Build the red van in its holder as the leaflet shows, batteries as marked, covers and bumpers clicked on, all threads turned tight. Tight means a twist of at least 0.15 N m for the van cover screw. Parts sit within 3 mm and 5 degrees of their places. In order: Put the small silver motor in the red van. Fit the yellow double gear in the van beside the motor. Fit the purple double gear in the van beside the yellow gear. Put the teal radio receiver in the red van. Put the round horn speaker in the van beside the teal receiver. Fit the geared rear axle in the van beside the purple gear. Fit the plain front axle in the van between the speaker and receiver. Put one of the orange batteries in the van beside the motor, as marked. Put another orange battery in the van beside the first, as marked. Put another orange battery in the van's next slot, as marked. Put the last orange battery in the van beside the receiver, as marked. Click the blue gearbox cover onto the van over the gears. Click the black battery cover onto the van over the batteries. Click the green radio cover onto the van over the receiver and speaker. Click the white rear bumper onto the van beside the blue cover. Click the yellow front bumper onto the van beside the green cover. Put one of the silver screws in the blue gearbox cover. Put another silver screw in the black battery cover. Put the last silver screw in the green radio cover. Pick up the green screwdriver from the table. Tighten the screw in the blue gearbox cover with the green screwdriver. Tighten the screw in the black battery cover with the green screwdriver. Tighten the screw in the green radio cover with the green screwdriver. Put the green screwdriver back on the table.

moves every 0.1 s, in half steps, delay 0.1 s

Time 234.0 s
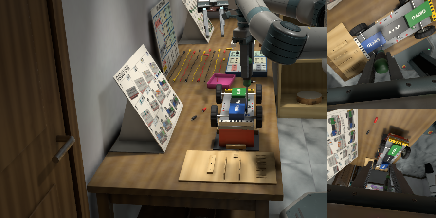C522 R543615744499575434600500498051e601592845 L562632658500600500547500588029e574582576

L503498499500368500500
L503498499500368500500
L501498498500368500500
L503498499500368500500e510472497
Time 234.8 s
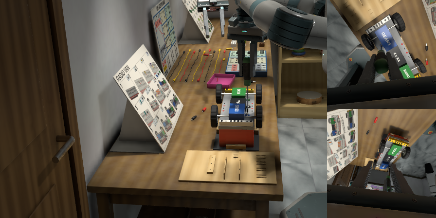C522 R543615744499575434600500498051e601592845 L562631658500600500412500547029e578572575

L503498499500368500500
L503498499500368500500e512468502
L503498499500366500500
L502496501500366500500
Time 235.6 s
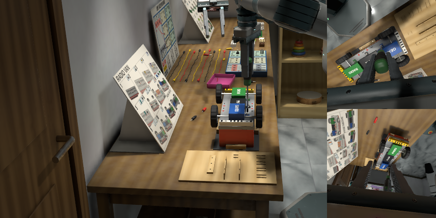C522 R543615744499575434600500498051e601592845 L562631658500600500455500411029e582561575

L503498499500366500500e514466507
L503498499500366500500
L503498499500366500500
L501498498500374500500
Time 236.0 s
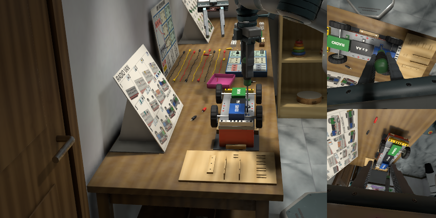C522 R543615744499575434600500498051e601592845 L562632658500600500533500405029e585555577

L501504498502412501500
L503510499502454501500
L503512499
L503510499499496502500
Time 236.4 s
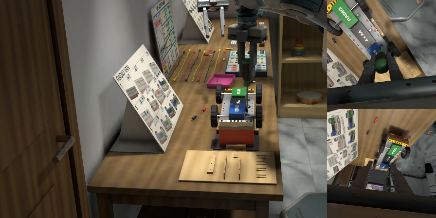C522 R543615744499575434600500498051e601592845 L562632658500600500579500439029e586552577

Le496498505
hold
hold
hold
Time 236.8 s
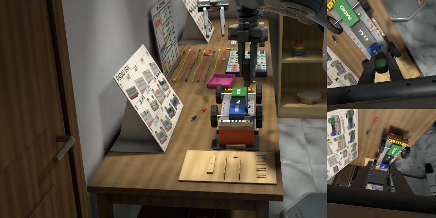C522 R543615744499575434600500498051e601592845 L562632658500600500580500440029e587551578

hold
L501510498500546500500
L501512498500590500500
L501512498500624500500e482540491
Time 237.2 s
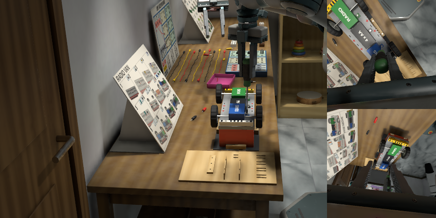C522 R543615744499575434600500498051e601592845 L562632658500600500572500431029e586551578

L503512497500634500500
L503512497500638500500
L503512497500638500500
L503512497501638498500e483542494
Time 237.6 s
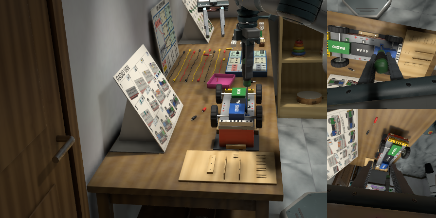C522 R543615744499575434600500498051e601592845 L562632658499600500503500400029e584557576

L503512497499638497500
L503512497498638499500
L503512497498638499500
L503512497500638500500e484542496
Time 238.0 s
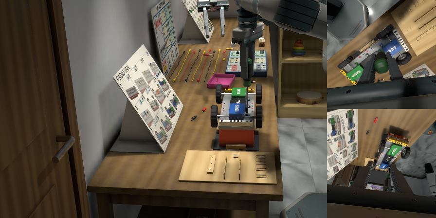C522 R543615744499575434600500498051e601592845 L562633658499600500430499429029e582563575

L503508499501638498500e487536495
L503508499500638500500e488534498
L503508499500638500500e488536498
L503508497500638500500e488538498
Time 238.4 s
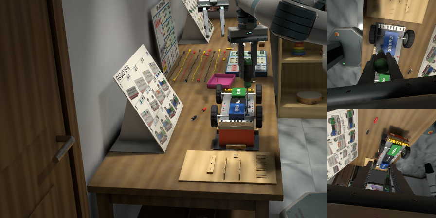C522 R543615744499575434600500498051e601592845 L562633658499600500400499501029e579568575

L503508497500638500500e488538498
L501508496500638500500e487538500
L501508496500638500500e489534502
L501508496500638500500
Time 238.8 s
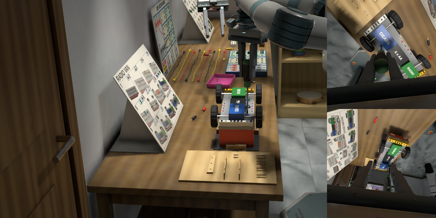C522 R543615744499575434600500498051e601592845 L562633658500600500431500573029e578573575

L501508498500638500500
L501508498500638500500
L501508498499638502500e488534504
L501508498499638502500e490530503
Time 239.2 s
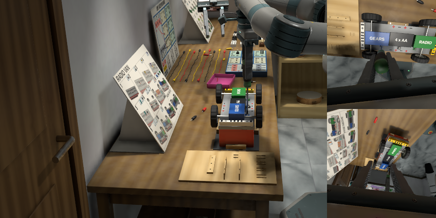C522 R543615744499575434600500498051e601592845 L562633658501600500505500600029e576579575

L501508498499630502500
L501508498499594502500
hold
hold
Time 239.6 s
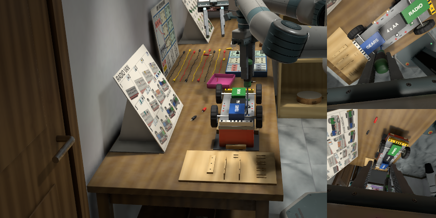C522 R543615744499575434600500498051e601592845 L562633658500600500566500575029e574582576

hold
hold
L501496498501496503500
L501488498501484503500
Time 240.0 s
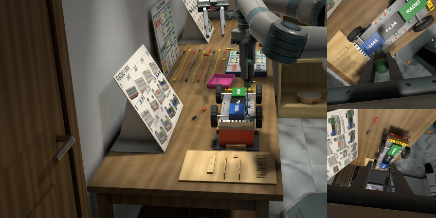C522 R543615744499575434600500498051e601592845 L562633658500600500568500573029e574583576

L501486498501448503500
L501486498499410502500e507472498
L503494497500382500500e510470497
L503496499500370500500
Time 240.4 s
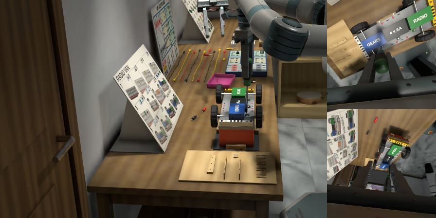C522 R543615744499575434600500498051e601592845 L562632658500600500548500588029e575581576

L503498499500366500500
L503498499500366500500
L503498499500368500500e510472497
L503498499500368500500
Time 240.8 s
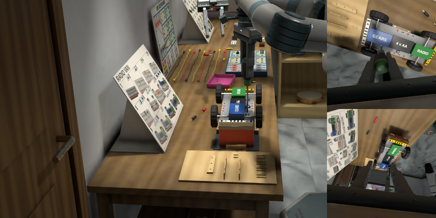C522 R543615744499575434600500498051e601592845 L562632658500600500462500593029e577576575

L503498499500368500500
L503498499500366500500e511470500
L503498499500366500500
L503498499500366500500
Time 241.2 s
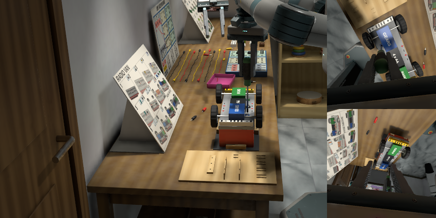C522 R543615744499575434600500498051e601592845 L562632658500600500407500538029e578571575

L503498499500368500500e512468502
L503498499500368500500
L502496501500366500500
L503498499500366500500
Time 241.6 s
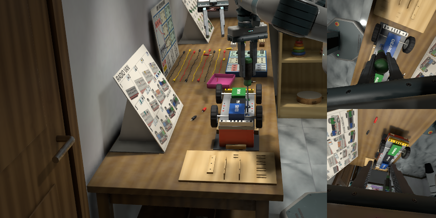C522 R543615744499575434600500498051e601592845 L562632658500600500408500461029e581565575

L503498499500366500500e511470504
L501498498500368500500
L502498501500368500500
L502498501500368500500e514464507
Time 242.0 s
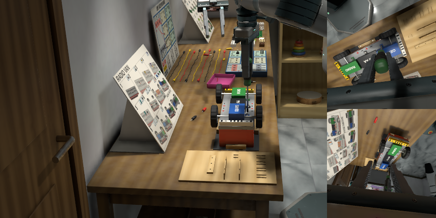C522 R543615744499575434600500498051e601592845 L562632658500600500455500411029e583559576

L503498499500366500500
L501498498499366502500
L501498498499366502500
L503498499502374501500e515464512
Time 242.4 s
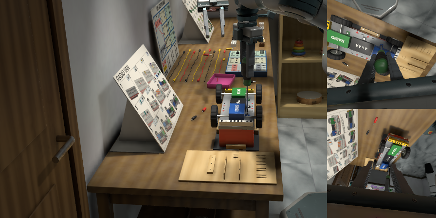C522 R543615744499575434600500498051e601592845 L562632658500600500542500409029e586553577

L503504499502412501500
L503510499502454501500
L503512499
L503510499500496500500
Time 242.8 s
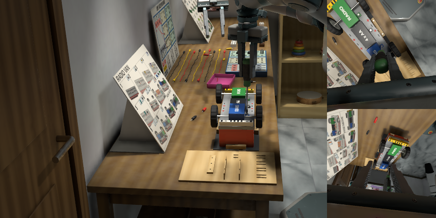C522 R543615744499575434600500498051e601592845 L562632658500600500579500439029e588548578

hold
hold
hold
L501510498500546500500
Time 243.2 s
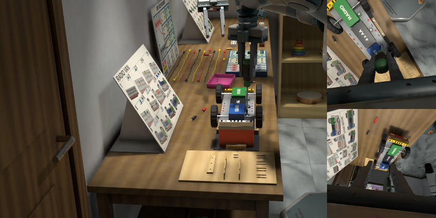C522 R543615744499575434600500498051e601592845 L562632658500600500580500440029e588548578

L501512498500590500500
L501512496500624500500
L503512497500634500500e481546489
L503512497500638500500e482544491
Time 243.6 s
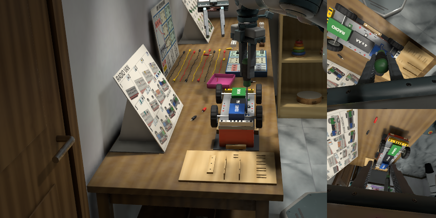C522 R543615744499575434600500498051e601592845 L562632658499600500542500409029e586552577

L503512497500638500500e483540494
L503512497499638497500e481542493
L503512497499638497500e481542495
L503512497499638497500e481544495
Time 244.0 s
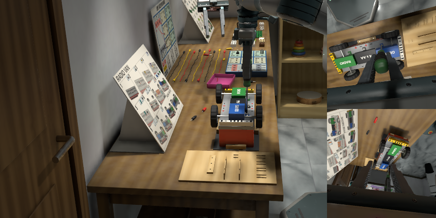C522 R543615744499575434600500498051e601592845 L562632658499600500464500407029e584558576

L503512497500638500500e484540496
L503512497500638500500
L503512497500638500500
L503512497498638499500
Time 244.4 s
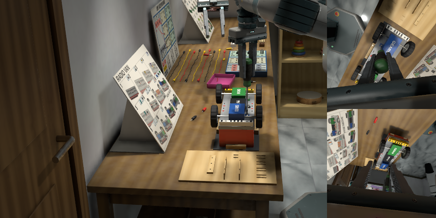C522 R543615744499575434600500498051e601592845 L562632658499600500412499453029e582563575

L503512497498638499500e483540500
L503508499500636500500e487536500
L503508497500636500500e488536498
L503508497500636500500e488538498
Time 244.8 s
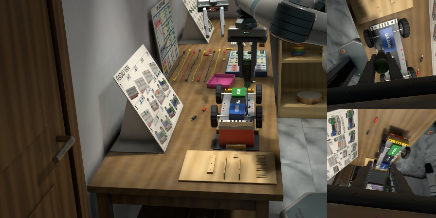C522 R543615744499575434600500498051e601592845 L562633658500600500409500540029e579569575

L501508496500638500500e487538500
L501506496500638500500e489534500
L501506496500638500500
L501506498500636500500
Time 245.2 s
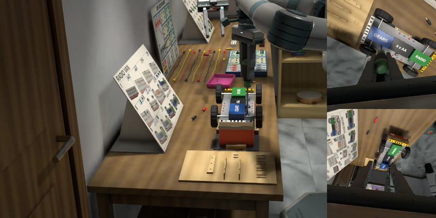C522 R543615744499575434600500498051e601592845 L562633658500600500466500594029e577574575

L501506498500636500500e488534504
L501506498499638502500
L501506498499630502500
L501506498499594502500
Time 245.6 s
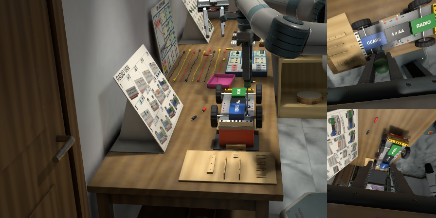C522 R543615744499575434600500498051e601592845 L562633658500600500544500590029e576579575

hold
hold
hold
hold
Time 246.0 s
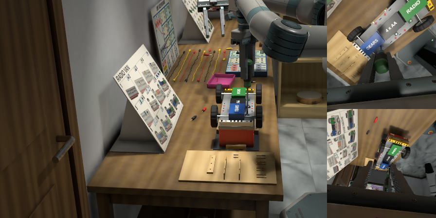C522 R543615744499575434600500498051e601592845 L562633658501600500569500573029e575582576

L501496498501496503500
L501486498501484503500
L501484498501448503500e507478498
L501486498499408502500e510468497
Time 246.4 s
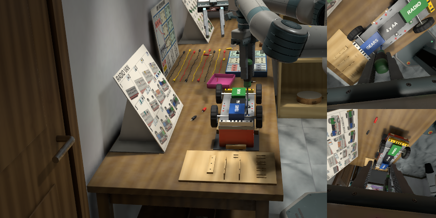C522 R543615744499575434600500498051e601592845 L562633658500600500564500577029e575582576

L503494497500380500500e511466498
L503498499500370500500
L503498499500368500500
L503498499500368500500
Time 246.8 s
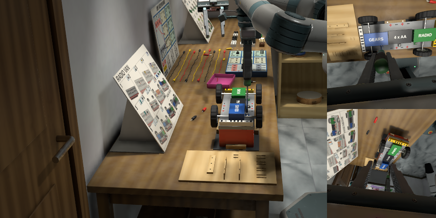C522 R543615744499575434600500498051e601592845 L562632658500600500501500600029e577576575

L503498499500366500500e509474499
L503498499500366500500
L503498499500366500500e511470500
L503498499500368500500
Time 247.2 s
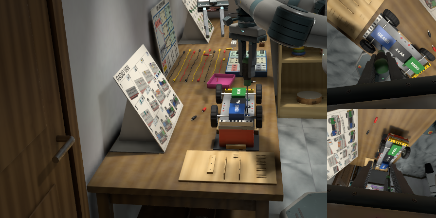C522 R543615744499575434600500498051e601592845 L562632658500600500429500571029e578572575

L503498499500368500500e513468500
L503498499500368500500
L503498499500366500500
L503496499500366500500e511468504
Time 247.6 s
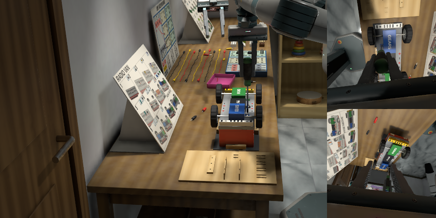C522 R543615744499575434600500498051e601592845 L562632658500600500400500509029e580566575

L503496499500366500500
L502498501500368500500
L502498501500368500500e512466507
L503498499500366500500
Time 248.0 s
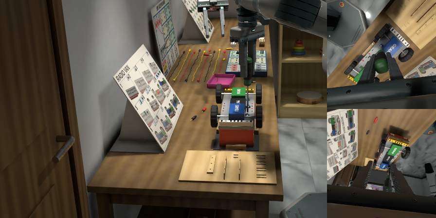C522 R543615744499575434600500498051e601592845 L562632658500600500431500428029e583561575

L503498499500366500500
L503498499500366500500
L501498498500368500500e514464509
L501498498500368500500
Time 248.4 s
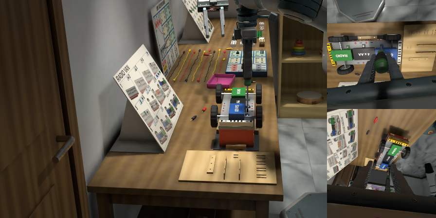C522 R543615744499575434600500498051e601592845 L562632658500600500503500400029e585555577

L501498498502366501500
L502498501501374503500e514466514
L503504499500410500500
L503510499500454500500
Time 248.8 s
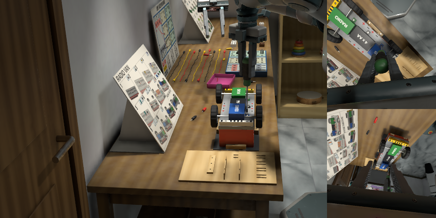C522 R543615744499575434600500498051e601592845 L562632658500600500572500431029e588548578

L503512499
L501510498
hold
hold
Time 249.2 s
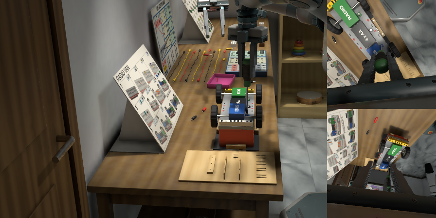C522 R543615744499575434600500498051e601592845 L562633658500600500580500440029e588547579

hold
L503510499500544500500
L503512499499590502500e486530493
L503512497500624500500e483538489
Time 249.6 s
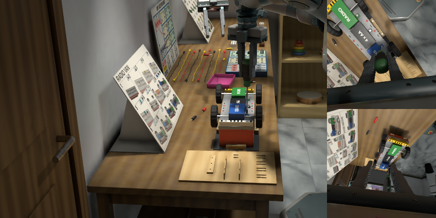C522 R543615744499575434600500498051e601592845 L562633658500600500572500431029e588547579

L501512496500634500500e481544489
L503512497501638498500e479546488
L503512497500638500500e480544490
L503512497500638500500
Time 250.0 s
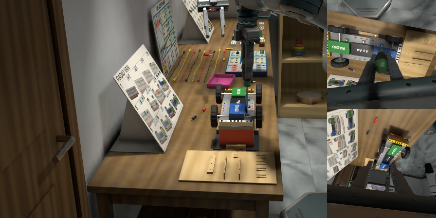C522 R543615744499575434600500498051e601592845 L562633658499600500503500400029e586553577

L503512497500638500500
L503512497499638497500
L503512497499638497500e481544495
L503512497498638499500e484538496
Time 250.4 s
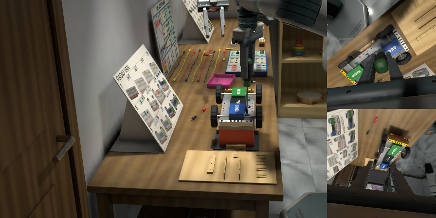C522 R543615744499575434600500498051e601592845 L562633658499600500430500429029e583559576

L503512497500638500500e486536497
L503508499500636500500e484540496
L503508499500636500500e484540496
L503508497501636498500e486540497
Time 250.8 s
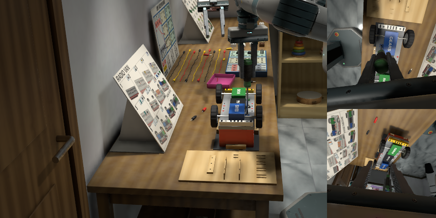C522 R543615744499575434600500498051e601592845 L562633658499600500400499501029e581565575

L503508497501638498500e488536498
L503508497500638500500
L503508497500638500500
L501506496500636500500
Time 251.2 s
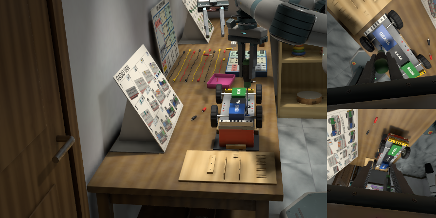C522 R543615744499575434600500498051e601592845 L562633658500600500432500573029e579570575

L501506496500636500500e489532502
L501506498500638500500
L501506498499638502500
L501506498499638502500
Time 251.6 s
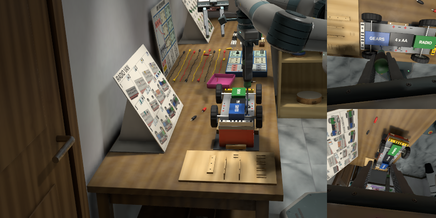C522 R543615744499575434600500498051e601592845 L562633658500600500505500600029e577575575

L501506498499630502500e490530503
L501506498500592500500
L501506498499550502500
hold
